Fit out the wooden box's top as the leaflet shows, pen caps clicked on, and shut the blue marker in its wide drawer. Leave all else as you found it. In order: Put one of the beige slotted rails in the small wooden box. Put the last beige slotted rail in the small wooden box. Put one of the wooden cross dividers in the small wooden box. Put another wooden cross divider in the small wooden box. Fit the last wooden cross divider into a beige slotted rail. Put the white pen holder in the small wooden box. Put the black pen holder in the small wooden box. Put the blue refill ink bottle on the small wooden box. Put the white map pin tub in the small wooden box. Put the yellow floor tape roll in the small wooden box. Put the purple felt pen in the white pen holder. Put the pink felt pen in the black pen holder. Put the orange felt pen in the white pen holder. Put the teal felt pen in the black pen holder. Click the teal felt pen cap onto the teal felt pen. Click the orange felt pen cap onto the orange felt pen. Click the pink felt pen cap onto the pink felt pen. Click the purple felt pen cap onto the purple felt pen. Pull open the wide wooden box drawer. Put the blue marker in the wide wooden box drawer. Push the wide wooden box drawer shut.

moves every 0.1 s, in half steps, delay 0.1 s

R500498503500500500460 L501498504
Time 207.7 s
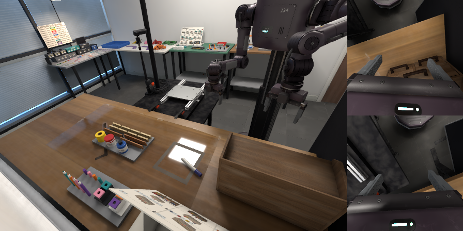C536 R549640484500600500561500421110e611600546 L601608391500600500561500421110e670512399

R501500504500500503460 L500500506499502499500
R503502503500498508460 L500502508496504496500
R507508507501496516500 L497512524493510490500
R515516513503494524460 L495526548489518485500
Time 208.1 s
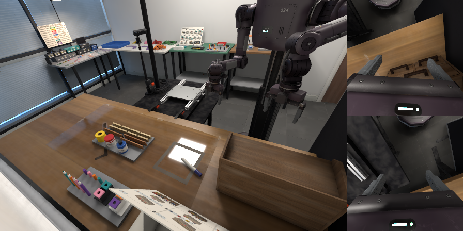C536 R550641484495600500562503421092e610600548 L601609392502600498559497419110e669512399

R515520519504492529460 L501544567490520482500
R510522523503492530460 L514558579491520481500
R502518526501494528462 L529566579491520481500
R493512528503494524500 L539570576491518484500e442532520
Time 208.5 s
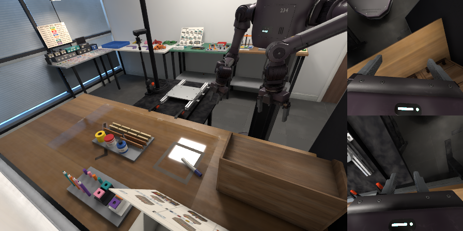C536 R552645488473596502563519425034e601600566 L602620407515598490545484412110e657515402

R486506526503494521500 L547570570492516485500e449532519
R482502527503494521500 L555570564495514486500e457540518
R476500530503496519500 L561568561495512486500e462548518
R472498528503496519500 L562568560495512486500
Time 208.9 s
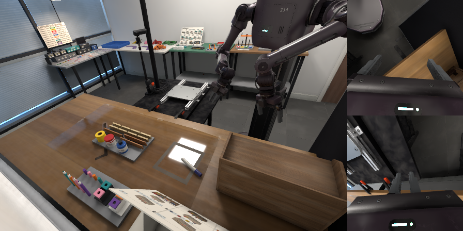C536 R548647494457590503562532428018e586593579 L613636422525595482531475408110e646522406

R470496527503496519500 L565566557496512487500
R466494528502496517500 L568566554498512489500e470552524
R465494529503496516500 L571566552498510489500e472558528
R462492529503498516500 L572566550498510489500e476562530
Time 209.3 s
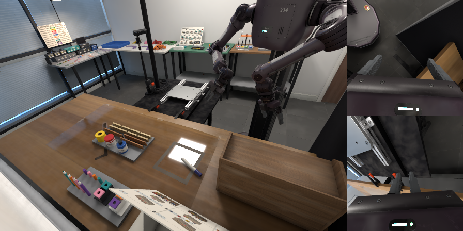C536 R541646500445583504559542431018e574586585 L627651434533592477520469407110e639534410

R460490528503498516500 L575566548498510489500e481568533
R460488528505496514500 L577566546498510489500e497578530
R460488528504496513500 L578564545498508489500e509582527
R458488528502498514500 L580564544499508490500e511580533
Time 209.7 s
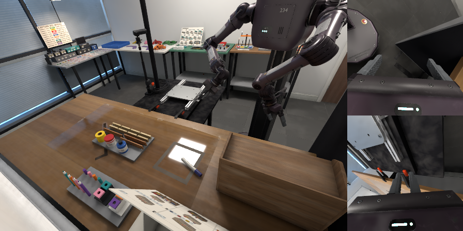C536 R532644506436576505555551434018e564576588 L644666445540588472510466406110e636549417

R456486529503498516500 L579562542498508491500e522580534
R455486527504498513500 L580562541498508491500e528580537
R455484527504498513500 L582564540499508490500e535580539
R453484529504498513500 L582562537499508490500e546578539
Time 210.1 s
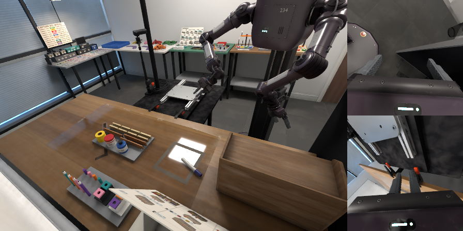C536 R521642512428569506551558436018e556566590 L661680454544584468501464407110e640568425

R452482527504498513500 L585562537499508490500e552572542
R452482527505498514500 L585562537499508490500e559568547
R450482529505498514500 L586562536501508489500e563564551
R449482527504498513500 L586560533501508489500e562556554
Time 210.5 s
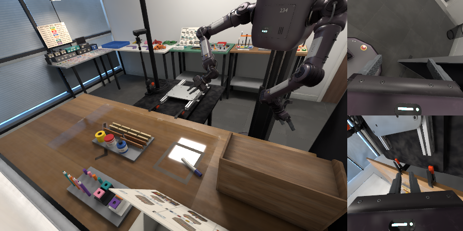C536 R510638519421561506545565439018e550556590 L679694462550579465493463407110e651584435

R451482526505498514500 L582556531499508490500e562548557
R455482522503498516500 L578552529499508490500e555540561
R465484518504498513500 L561540520499506490500e540528553
R478488512504498510500 L538524512500504492500e524516538
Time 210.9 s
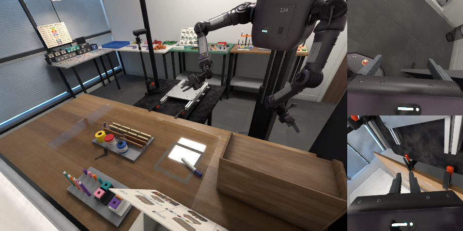C536 R499635524415552507538571441018e546547588 L697707469555574461484464408110e665596448

R491492505502498509500 L518512505500504494500e510508520
L508504500
hold
hold
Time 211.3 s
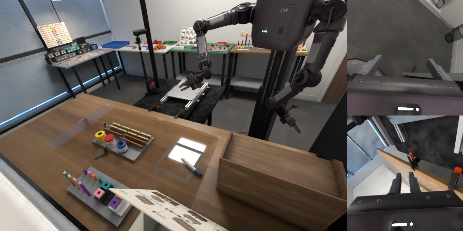C536 R496633525412548506536574443018e544543586 L700709470557572460480464409110e668598454

hold
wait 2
R506496500 L503500500
hold
hold
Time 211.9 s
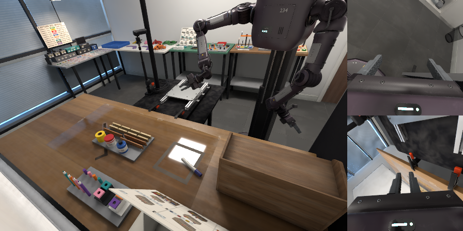C536 R497633525412548507536574443018e544543586 L700709470556572460480464409110e668598454

hold
B502499503
B507497510
L501500499 B515493520
B523490529
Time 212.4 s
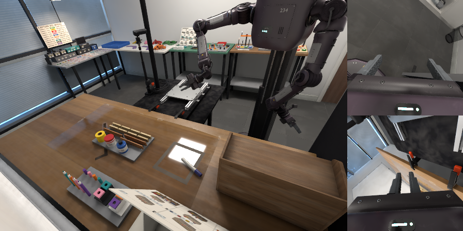C536 R496633523412547505536574443018e542543584 L700709470557572460482464408110e668598454

B529488539
B535485547
B541483554
B546482560
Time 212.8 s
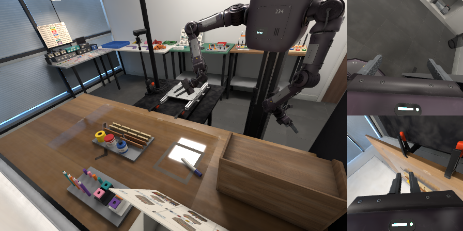C536 R486633505412548497542574447018e523544567 L695709471560572466490464407110e663598451

B550481566
B553479570
B554479572
B555479573
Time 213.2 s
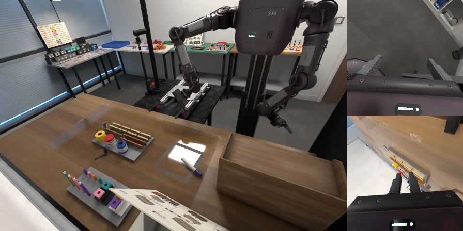C536 R471633459415548478552574457018e496544531 L681709471566572480511464407110e656598446

B555479572
B554479570
B551480568
B547481563
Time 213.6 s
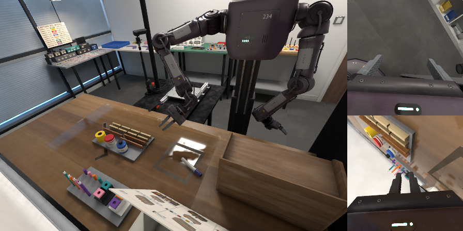C536 R466633409422548460561574470018e475543486 L669709469569572495531464412110e650598438

B543483557
B539485551
B533487544
B526489535
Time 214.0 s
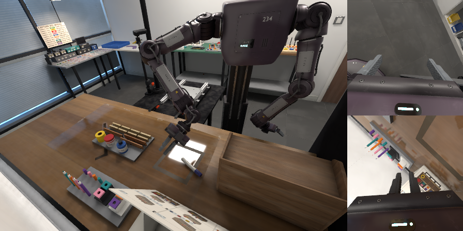C536 R471633370430548446565574481018e465543447 L659709465569572508547464419110e646598431

B519491525
B511494516
hold
R503496506500500500500
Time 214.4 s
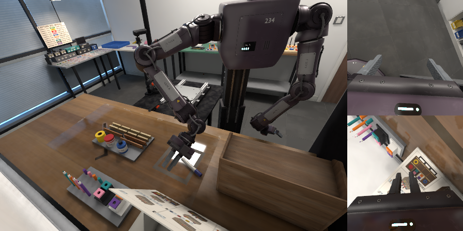C536 R475633351435548441566574487018e463543428 L655709462568572514553464423110e644598428

hold
hold
hold
hold
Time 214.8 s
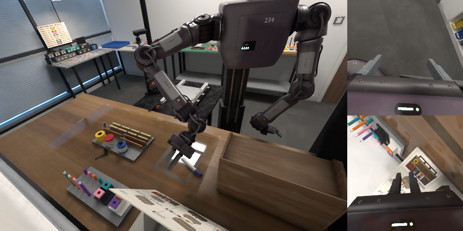C536 R475633353435548441566574487018e463544428 L655709463568572513553464423110e644598428

hold
hold
hold
hold
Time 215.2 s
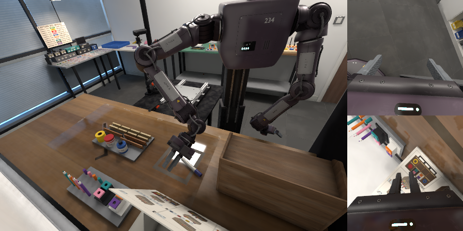C536 R475633352435548441566574487018e463544428 L655709462568572514553464423110e644598428

R498498504504498499500
R493498507509496498500
R473496521514494495500
R453494537522490491500
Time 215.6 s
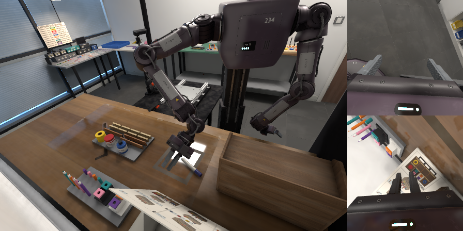C536 R474633352437550441567573490018e462543430 L655709462568572514553464423110e644598428

R436492552526486490500
R427490563526484490500
R424488568526486490500
R426490570523486490500
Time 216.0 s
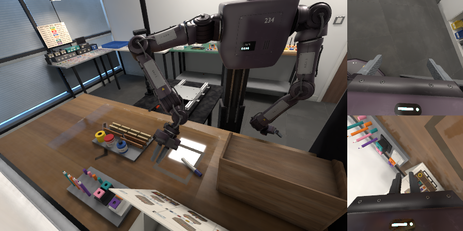C536 R461632363446565447572568510018e455536449 L655709462568572514553464423110e644598428

R430492571523484490500
R433492574522484488500
R434494579522484488500
R435496583522484488500
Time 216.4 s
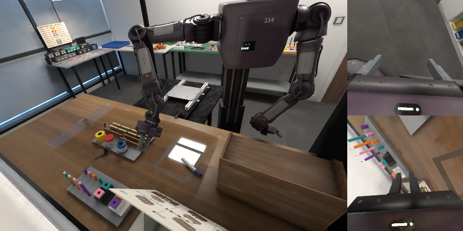C536 R444630378458578454575559530018e454528470 L655709462568572514553464423110e644598428

R438498583519482488500e512484562
R440500586519482488500e516490556
R445502588519482488500
R447504591519482485500
